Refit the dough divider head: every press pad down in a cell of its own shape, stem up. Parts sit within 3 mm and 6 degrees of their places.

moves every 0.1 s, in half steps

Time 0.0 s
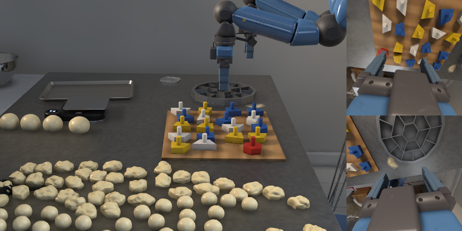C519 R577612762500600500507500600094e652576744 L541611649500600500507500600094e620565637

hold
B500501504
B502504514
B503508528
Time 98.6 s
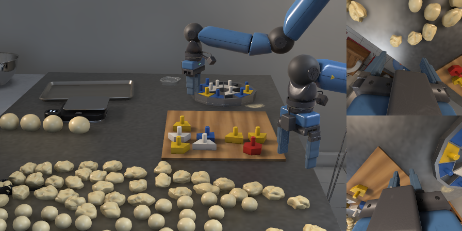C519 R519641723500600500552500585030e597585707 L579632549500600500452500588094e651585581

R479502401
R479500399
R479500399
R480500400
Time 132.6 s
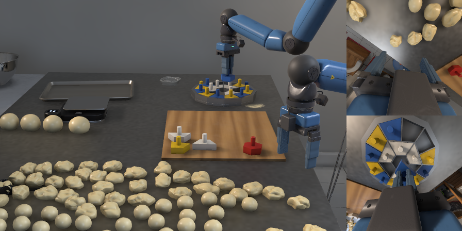C519 R558634779500600499577500564014e615589724 L579632549500600500452500588094e651585581

R521498599500510500500
R519500589501508498500
R512510560503506499500
R506524531502504501500
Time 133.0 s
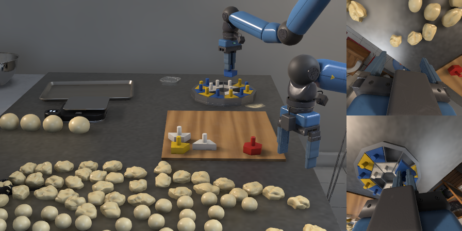C519 R562635797500600499581500559014e612583736 L579632549500600500452500588094e651585581

R503536511
R502542501
R501530498
R500514500
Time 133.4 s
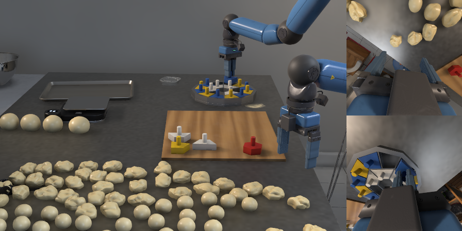C519 R562643799500600500581500558014e612583736 L579632549500600500452500588094e651585581

hold
hold
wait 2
R498500499
R499502497
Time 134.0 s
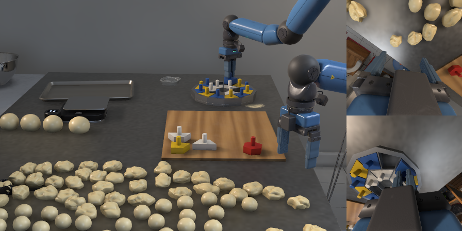C519 R562644799500600500581500558014e612583736 L579632549500600500452500588094e651585581

R499504497
R500508500
R500510500
R500510500
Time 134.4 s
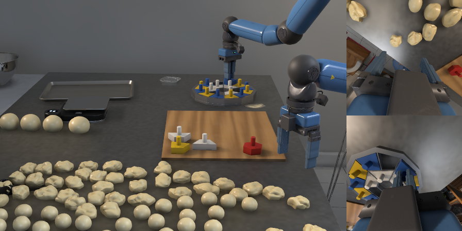C519 R562646799500600500581500558014e612583736 L579632549500600500452500588094e651585581

R500510500
R500510500
R501510498
R501510498
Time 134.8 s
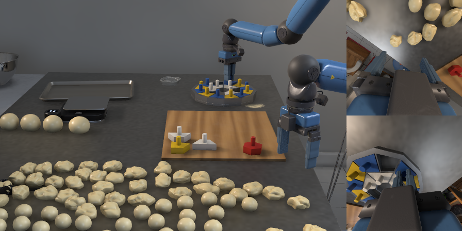C519 R562648799500600500581500558014e612583736 L579632549500600500452500588094e651585581

R500510500500500500516
hold
R500502500
hold
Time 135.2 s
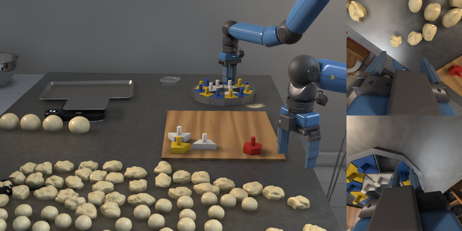C519 R562650798500600500581500558030e612583737 L579632549500600500452500588094e651585581

hold
hold
hold
R500468500
R498442495500498500500
